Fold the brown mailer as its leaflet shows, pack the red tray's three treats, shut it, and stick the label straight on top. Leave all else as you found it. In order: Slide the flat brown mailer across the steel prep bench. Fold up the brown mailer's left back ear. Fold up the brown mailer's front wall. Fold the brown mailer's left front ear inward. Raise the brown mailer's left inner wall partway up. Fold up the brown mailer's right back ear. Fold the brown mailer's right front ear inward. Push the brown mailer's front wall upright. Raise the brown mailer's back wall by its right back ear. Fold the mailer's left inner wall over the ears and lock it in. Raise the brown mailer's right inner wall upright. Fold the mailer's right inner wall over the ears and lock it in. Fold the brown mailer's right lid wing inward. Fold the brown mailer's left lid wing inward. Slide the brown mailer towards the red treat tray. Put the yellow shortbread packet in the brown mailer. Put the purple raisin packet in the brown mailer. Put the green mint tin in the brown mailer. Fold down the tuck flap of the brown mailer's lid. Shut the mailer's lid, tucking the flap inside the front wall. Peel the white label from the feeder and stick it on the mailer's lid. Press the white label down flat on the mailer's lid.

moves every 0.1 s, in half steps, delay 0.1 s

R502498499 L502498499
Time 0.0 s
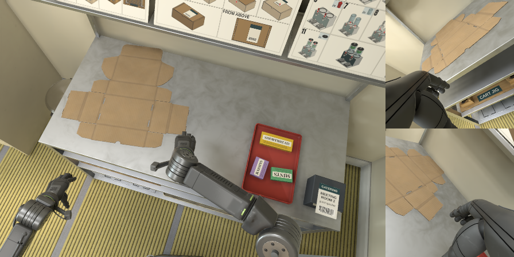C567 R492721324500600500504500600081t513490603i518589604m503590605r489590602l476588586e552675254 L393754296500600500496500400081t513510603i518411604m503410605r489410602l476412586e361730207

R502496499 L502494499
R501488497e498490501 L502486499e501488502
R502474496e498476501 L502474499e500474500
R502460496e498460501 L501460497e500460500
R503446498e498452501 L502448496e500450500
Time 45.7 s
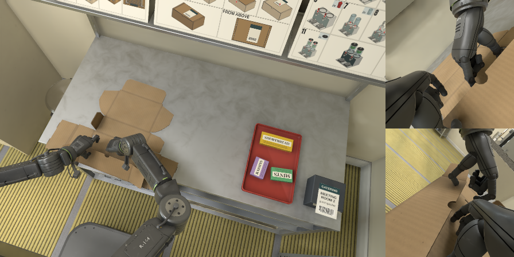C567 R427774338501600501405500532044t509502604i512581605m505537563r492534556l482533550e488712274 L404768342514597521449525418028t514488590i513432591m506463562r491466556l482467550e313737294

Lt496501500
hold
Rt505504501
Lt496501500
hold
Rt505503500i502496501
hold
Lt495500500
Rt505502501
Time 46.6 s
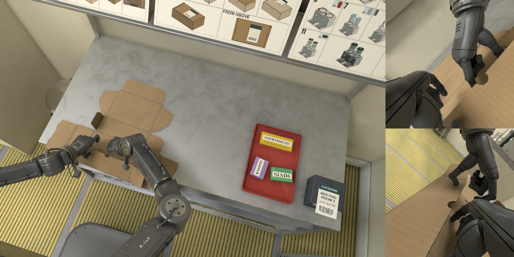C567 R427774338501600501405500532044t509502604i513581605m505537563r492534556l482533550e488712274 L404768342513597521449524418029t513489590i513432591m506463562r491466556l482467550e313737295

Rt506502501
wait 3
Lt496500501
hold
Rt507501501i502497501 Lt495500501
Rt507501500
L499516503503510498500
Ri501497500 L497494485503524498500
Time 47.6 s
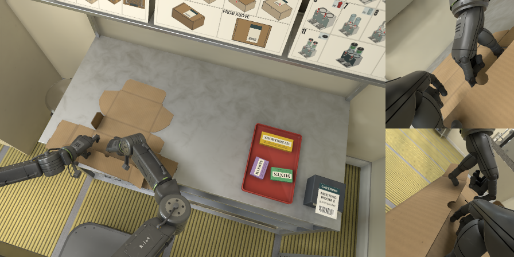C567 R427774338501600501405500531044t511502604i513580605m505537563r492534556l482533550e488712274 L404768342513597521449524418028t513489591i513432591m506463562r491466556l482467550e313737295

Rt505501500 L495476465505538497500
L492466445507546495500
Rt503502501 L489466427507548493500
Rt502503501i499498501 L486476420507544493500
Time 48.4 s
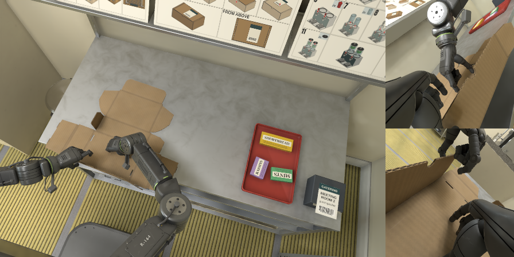C567 R427774339500600500405500531045t513501604i514580605m505537563r492534556l482533550e488712274 L397762327525595520426532441035t509494594i513429594m506463562r491466556l482467550e296729291

Ri498500500 L393512513502484496500e421442452
Rt501503501 L430508511t502499500
hold
hold
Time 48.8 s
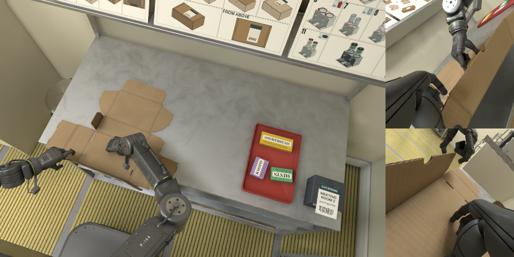C567 R427774339500600500405500531045t512501604i513580605m505537563r492534556l482533550e488712273 L381764328526594523431535436035t512494593i513428594m506463562r491466556l482467550e283720284

Ri498501500
Rt500503500 L500500500
L498500504
Rt500502500 L489496527500494500500
L482492551
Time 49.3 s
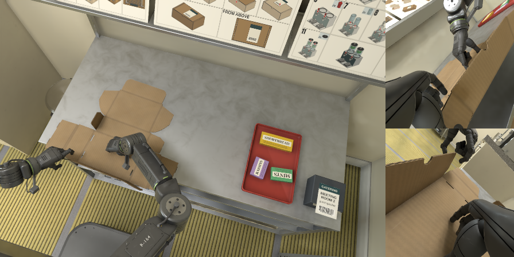C567 R427774338500600500405500531045t512501604i513580605m505537563r492534556l482533550e488712274 L381764329525594523431535436035t513493594i513428594m506463562r491466556l482467550e282719283

Ri498502499 L490490563498502501500
L506490559501516502500
Rt500502500 L524492549500532500500
L537494543500542500500
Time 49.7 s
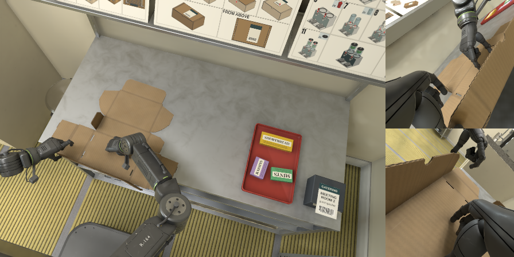C567 R427774338500600500405500531045t512501604i512580604m505537563r492534556l482533550e488712274 L380763338526594522429534438035t513493594i513428594m506463562r491466556l482467550e283716287

L545494537500548500500
Ri499502500 L553494532500548500500
Rt500503501 L560492520500548500500t501500499
L562492509499548498500
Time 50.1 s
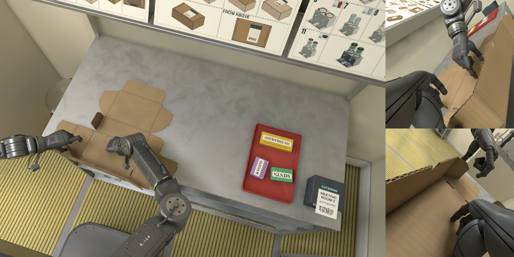C567 R427774339500600500405500531045t512501604i512580604m505537563r492534556l482533550e488712274 L387762343530594515415534459036t513494594i513428594m506463562r491466556l482467550e287710298

L561492497500548500500t501499499e556436575
L557492488500546500500e553462556
Ri499503500 L552490474502544499500e543492534
L548490460500542500500
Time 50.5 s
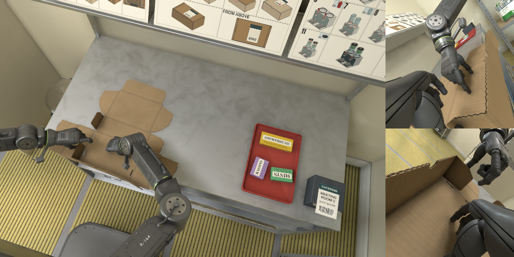C567 R427774339500600500405500531045t512501604i513580605m505537563r492534556l482533550e488712274 L397761342533594506407534483036t514494593i513428594m506463562r491466556l482467550e296701310

Rt499502500 L540492449499542498500t500499500
L535494445499542498500
L528498442499540498500t500499500
Rt499501500i499503499 L523502441499538498500
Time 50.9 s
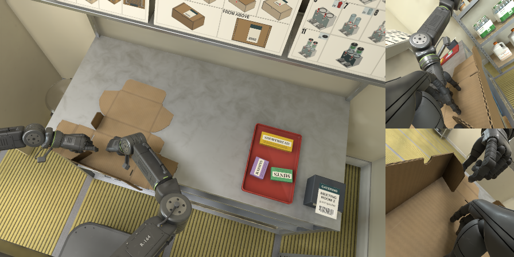C567 R427774339500600500405500531045t512501604i512580605m505537563r492534556l482533550e488712273 L403760334534594498406534505035t513493593i513428594m506463562r491466556l482467550e301704312

L517508440500528500500t500499500
L513510441500518500500
L508508456
Ri499503499 Lt501500500
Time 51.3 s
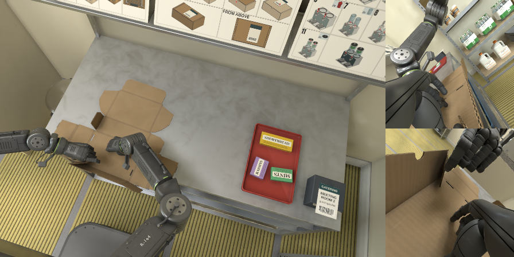C567 R427774339500600500405500531045t512501604i513581605m505537563r492534556l482533550e488712274 L406761324534594494408534519034t513493593i513428594m506463562r491466556l482467550e303707312

hold
hold
hold
Lt501501500
hold
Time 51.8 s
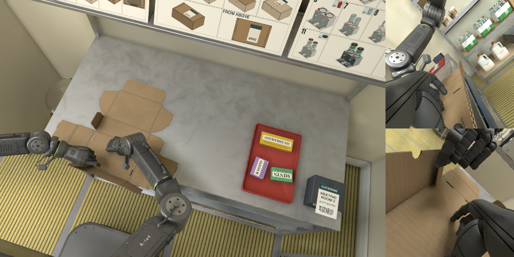C567 R427774339500600500405500531045t512501604i513581604m505537563r492534556l482533550e488712274 L406761322534594493408534520035t513493593i513428594m506463562r491466556l482467550e303707312

hold
Lt502501500
hold
hold
Lt502500500
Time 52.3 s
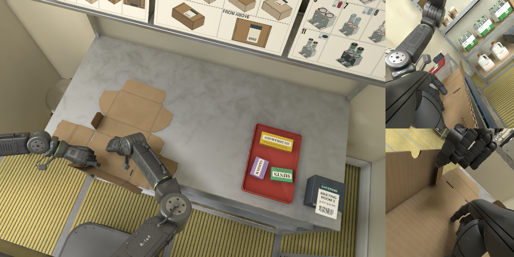C567 R427774339500600500405500531045t512501604i513581604m505537563r492534556l482533550e488712274 L406761322534594493408534520035t514494593i513428594m506463562r491466556l482467550e303707312

Lt502500501
L498500504500498500500
L492494527500490500500
Ri499503500 L484488552500482500500
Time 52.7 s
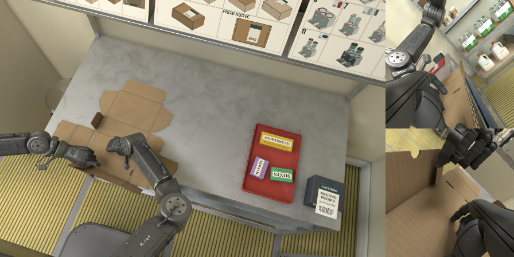C567 R427774339500600500405500531045t512501604i512581604m505537563r492534556l482533550e488712274 L406761323534594493408534519035t516494594i513428594m506463562r491466556l482467550e303707312

L475484563500470500500e479474497
L465486563500460500500
L455490555500452500500t500500499
L448494545500450500500t498500499
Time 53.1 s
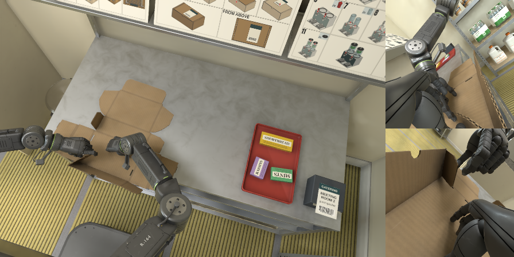C567 R427774339500600500405500531045t512501604i512581605m505537563r492534556l482533550e488712274 L402759333534594499406534503035t516494594i513428594m506463562r491466556l482467550e300704312

L444496536500450500500t497500500
L440494526499450498500t497497498i500503497
L431480520501452494500t498496499i500503500
L425464517503454493500t500490498i501509499m500500499r500500498l500500499
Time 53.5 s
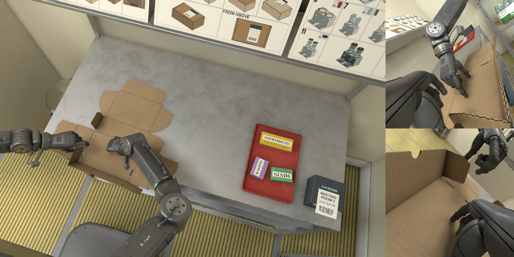C567 R427774339500600500405500531045t512501604i512581605m505537563r492534556l482533550e488712273 L393758339533594508409534477033t513492592i513430592m506463562r491466556l482467550e293698309

L440468515503466493500t500498500i500501500m500500501r501500500l500501500
L465480509502480496500t501494499i501506497m500500499r500500499l500500499
Ri500503499 Lt500503499i500497499m500500501r500500501l500500501
L497498502
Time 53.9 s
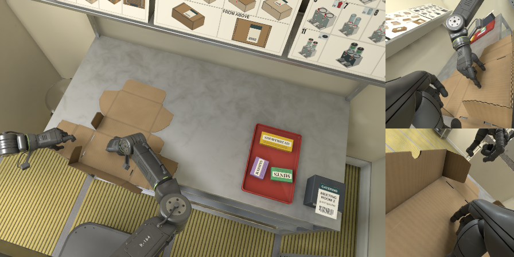C567 R427774338500600500405500531045t512501604i512581605m505537563r492534556l482533550e488712273 L384753341534593515416537461023t513486591i514436591m506463562r492466555l482467549e284700299

Rt499502501
Lt500501500
R501512497 L492504498501492497500
R501502497 L477512499500478490500
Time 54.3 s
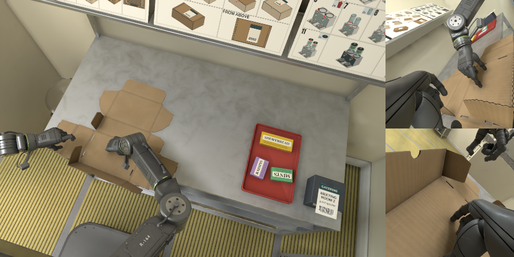C567 R427774339501600500405501531045t512501605i513581605m505537563r492534556l482533550e488712274 L384753341534593516416538461029t513489591i513432592m506463563r492466556l482467550e283700299

R489494502500502500500t499501500 L462520497500466483500
R467488508500504500500 L452522497501458477500
R436484520501506502500i500499500 L448522494501454477500
R407484527502508503500t500497500i500498501e444496546 L445522494501454477500
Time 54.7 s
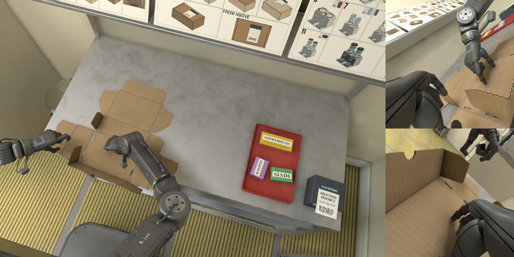C567 R424773340501600499405501533046t511502605i512583604m505537563r492534556l482533550e487712275 L378756341539589522428545446028t513489591i513432592m506463563r492466556l482467550e280706290

R388486535502510503500t501496499 L445524494501452477500
R379486539502512503500 L444526497503452476500
R391494536502512503500i500499500 L444526497501452477500
R413506528502510503500 L444526497501452477500
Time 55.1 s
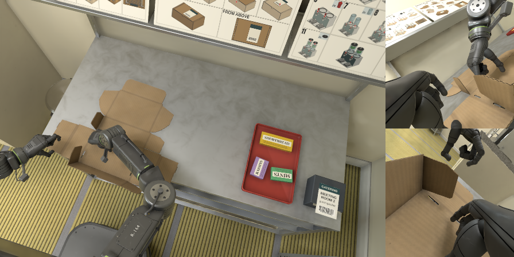C567 R406771346499600500407500538048t512498604i512582605m505537563r492534556l482533550e477711282 L370760341544584533451553431028t513489591i513432592m506463563r492466556l482467550e277717274

R444520517 L446526496501452477500
R471530508503504501500 L448526494501452477500
R488528501 L448526494501450477500
L448528494501450477500
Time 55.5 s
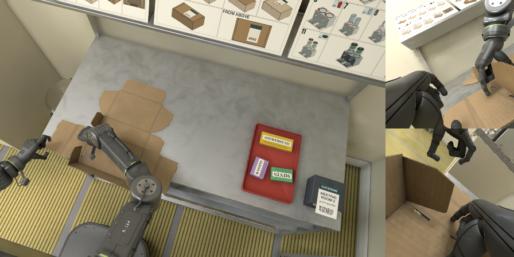C567 R397774349498600500409498541049t512497604i512581605m505537563r492534556l482533550e467713286 L361763341545578544477558422028t513489591i513432592m506463563r492466556l482467550e281730255

L452534497500454478500
R503514498 L457544498499460481500
Rt502502501 L470558499500470486500
Rt502503501 L482576498
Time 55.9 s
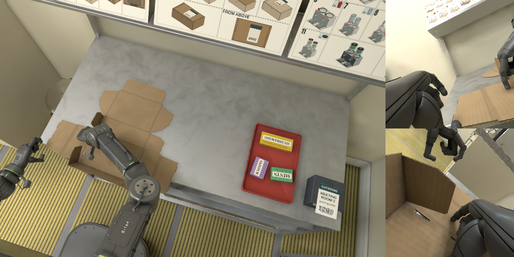C567 R396774349499600501409499541050t512496603i512581605m505537563r492534556l482533550e465713287 L353769341541573555504559419028t513489591i513432592m506463563r492466556l482467550e294741237

L496570508501490497500
L508548526
Rt502504501 L518522544500498500500
L521508556
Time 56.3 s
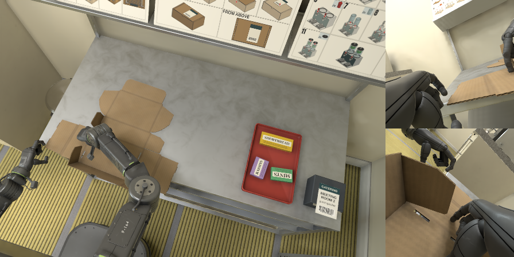C567 R396774349499600501409499541050t512496604i512581605m505537563r492534556l482533550e465714287 L352779343540571558510559420028t513489591i513432592m506463563r492466556l482467550e307747232

Rt502505500 L518500548
Ri500500499 L511498531
hold
Rt502505501
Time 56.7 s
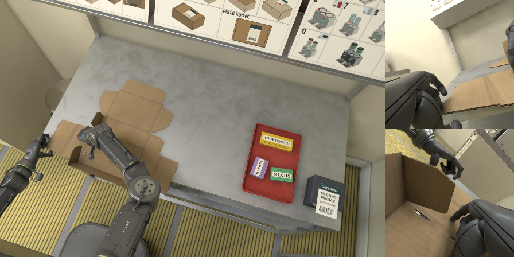C567 R397774349500600501409499541050t512497604i513581604m505537563r492534556l482533550e465713287 L355779350540571558510559420028t513489591i513432592m506463563r492466556l482467550e309750240

hold
Rt502506501
Ri500500501
Rt502507500
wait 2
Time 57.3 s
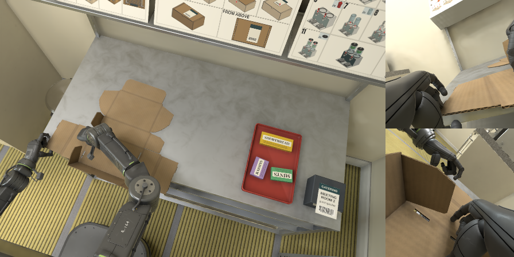C567 R397774349500600501409499541050t513497604i513581604m505537563r492534556l482533550e465713287 L355779351540571558510559420028t513489591i513432592m506463563r492466556l482467550e308750240

hold
Rt502506500
hold
Ri500498500
hold
L500496500
L500480500
Ri500497501 L503460501
L506448498
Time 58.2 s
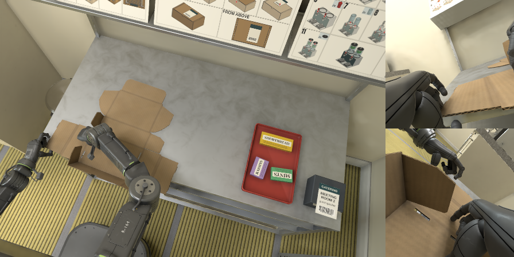C567 R397774349500600501409500541049t513498604i513582604m505537563r492534556l482533550e465713287 L355778351540571558510559420028t513489591i513432592m506463563r492466556l482467550e308750240

L509442496e461480517
Rt501506500 L515442494e465482516
L523444491e475486517
Rt500506500 L533452487t500500499e489494512
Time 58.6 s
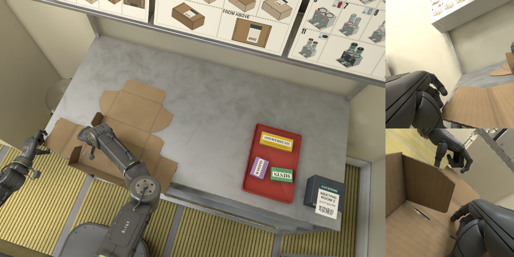C567 R397774349499600501409499541049t513498604i513582605m505537563r492534556l482533550e466713287 L356769350539572558510559420029t513489591i513432592m506463563r492466556l482467550e302747243

Rt500507500i500497501 L540458485
L546462483
Rt500507500i501497500 L546468483t502500500
Rt500508500 L535478488
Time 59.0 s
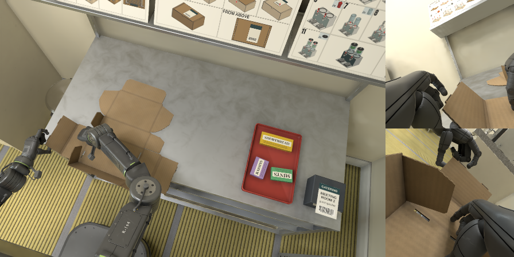C567 R397774349498600501409498541047t513499604i512581605m505537563r492534556l482533550e466714286 L362762348539571558510559420029t511489590i513432592m506463563r492466556l482467550e302747244

Lt503500500
hold
Rt500509500i501496501 L498500501t503500500
L477512509t503500500
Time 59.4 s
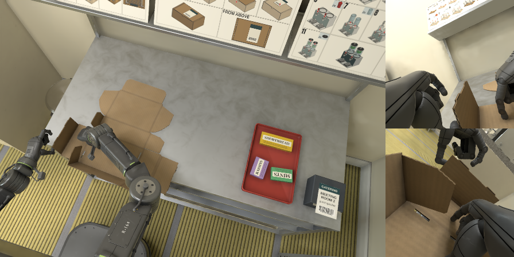C567 R397774349499600501409499541048t513499604i512581604m505537563r492534556l482533550e466713286 L366760346540571558510559420029t512489590i513432592m506463563r492466556l482467550e303748245

Rt500510500 L454528517
L441546521
L443556519
L460546513
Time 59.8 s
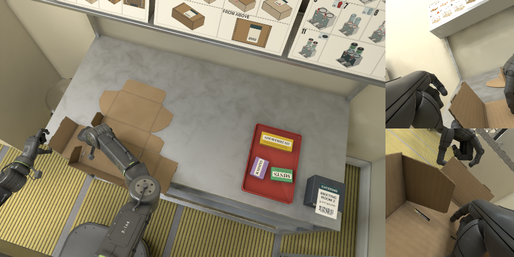C567 R397774349500600501409499542047t513499604i513580605m505537563r492534556l482533550e465713287 L361763349540571558510559420028t514489590i513432592m506463563r492466556l482467550e301746244

Ri500497501
Lt499500500
L497504499
hold
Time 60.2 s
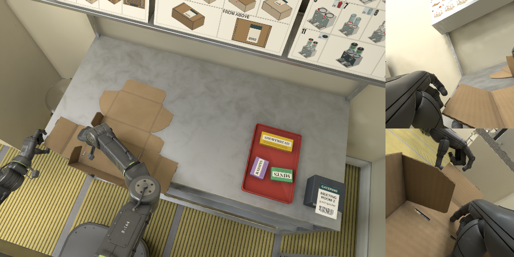C567 R397774349500600501409499541046t513499604i513580605m505537563r492534556l482533550e466713287 L356769350540571558510559420029t514489590i513432592m506463563r492466556l482467550e301746243

Lt499500500
R501510497i500498500
R501500497
R514492493
R536486482499498503500
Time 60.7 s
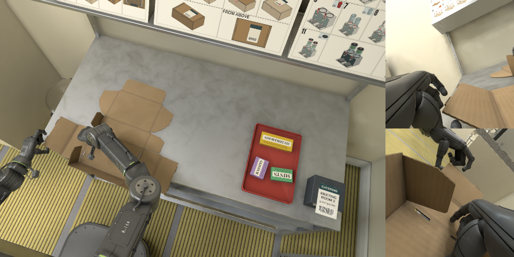C567 R397774349500600501409499541044t512502604i513580605m505537563r492534556l482533550e466713287 L356769350540572558510559420028t513489590i513432592m506463563r492466556l482467550e302746243

R567482467500498500500i500501500e571486473
R595482452t500495501e593486458
R614486444499496498500t500491500i500502499e602482447
R624488440t500491500
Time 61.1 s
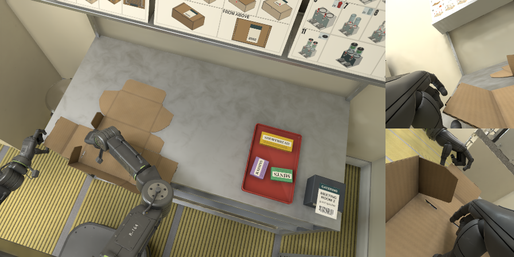C567 R408772344500600501409499541040t513505604i513580605m505537563r492534556l482533550e475712283 L356769350540571558510559420028t513489590i513432592m506463563r492466556l482467550e301746243

R611496446496496498500i500501500
R586510459
R554524473
R529534485499498498500
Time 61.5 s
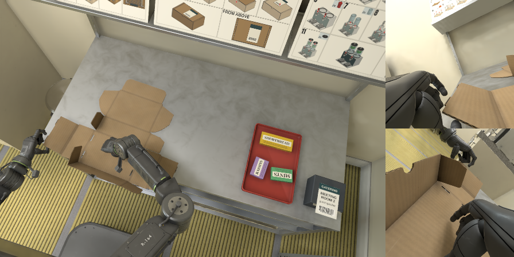C567 R424772336500600500408500539048t513498604i513581605m505537563r492534556l482533550e490710273 L356769350540572558510559420028t513489590i513432592m506463563r492466556l482467550e301746243

R513530494 L507490503
L518474505500502500500
L531458503500504500500e482492534
Ri500499500 L542452498e485494532
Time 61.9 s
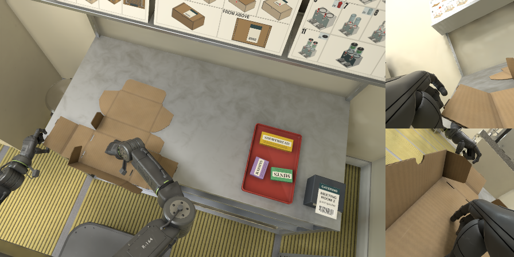C567 R426774335500600500408500538048t512498604i513582605m505537563r492534556l482533550e491711271 L357767351540571557510559420028t513489590i513432592m506463563r492466556l482467550e301746244

Rt500499500 L551452489
L555454482
R502516496 L560458478
Ri500498501 L564462476
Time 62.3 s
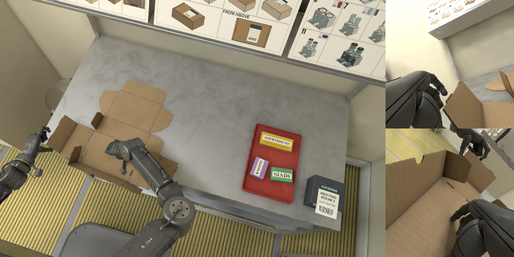C567 R426774335500600500408500538049t513498604i513581604m505537563r492534556l482533550e491711271 L365759349540572557509559420028t512489590i513432592m506463563r492466556l482467550e300746248

L565464478t502501500
L565464478
Ri500498500 L566468477t503501500e541522511
L568474475
